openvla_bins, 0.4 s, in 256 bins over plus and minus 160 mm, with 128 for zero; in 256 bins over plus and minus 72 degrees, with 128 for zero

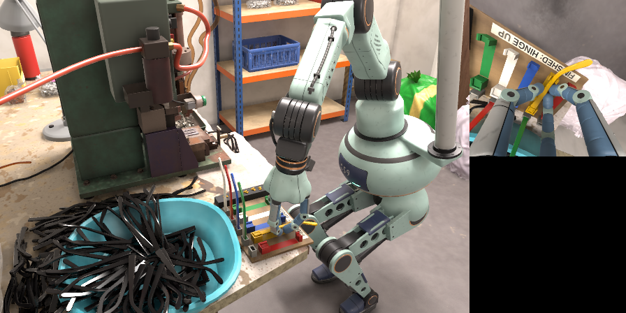R 100 149 876, -6 86 51, 40 49 -78, 9, tips 0 -16 148, 9 6 146, -9 6 147. Base. Camera 593, -3 -87 -49

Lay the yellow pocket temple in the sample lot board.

128 129 129 128 129 127 13 128 125 129 127 128 128 129 128 127 128 128 128
